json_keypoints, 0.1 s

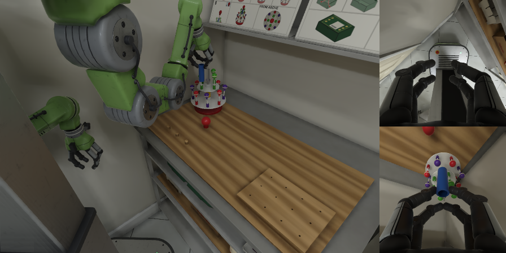R 584 -379 283, 39 -15 -91, 36 93 0, 19, tips 18 -17 146, 18 18 146, -18 7 142, -18 -5 142. L 242 70 25, 0 0 -100, 0 -100 0, 29, tips 18 23 147, 18 -22 146, -18 -22 146, -18 23 146. Base. Camera -320 -386 619, 80 7 -60, 5 -100 -6
{"right": {"points": [537.3, -361.8, 392.0, 576.9, -397.5, 282.7, 590.7, -361.1, 282.8], "thumb": [18.4, -17.0, 146.2], "index": [18.4, 17.9, 146.0], "middle": [-18.4, 6.8, 142.5], "ring": [-18.4, -5.4, 142.1]}, "left": {"points": [241.6, 69.4, 144.9, 241.6, 45.1, 24.9, 241.6, 94.3, 25.0], "thumb": [18.4, 22.8, 146.6], "index": [18.4, -22.5, 146.3], "middle": [-18.4, -22.5, 146.3], "ring": [-18.4, 22.5, 146.3]}, "base": [0.0, 0.0, 0.000]}

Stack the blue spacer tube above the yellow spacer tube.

{"right": {"points": [573.5, -378.7, 419.2, 619.4, -402.7, 310.2, 625.5, -379.3, 310.3], "thumb": [18.4, -4.6, 141.5], "index": [18.4, 1.8, 140.0], "middle": [-18.4, 1.1, 140.1], "ring": [-18.4, 0.2, 139.7]}, "left": {"points": [241.6, 69.6, 144.9, 241.6, 45.1, 24.8, 241.6, 94.4, 24.9], "thumb": [18.4, 23.4, 146.9], "index": [18.4, -22.6, 147.0], "middle": [-18.4, -22.6, 147.0], "ring": [-18.4, 22.6, 147.0]}}
